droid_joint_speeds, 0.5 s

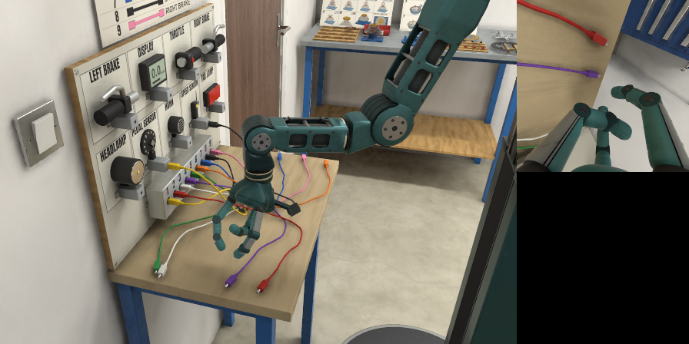R joints -26 17 78 0 -94 -47, 464 264 898, 19 62 -76, 22 73 64, 34, tips 0 29 106, 20 12 152, -20 12 152. Torso joints 816. Base. Camera 196 970 1511, 25 -83 -50, -96 -29 0

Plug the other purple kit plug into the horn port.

[0.00, 0.09, -0.34, -0.01, 0.24, -0.22, 0.77, 0.000, 0.000, 0.000, 0.000, 0.000, 0.000, 0.000, 0.000, 0.000, 0.000, 0.000, 0.000, 0.000]
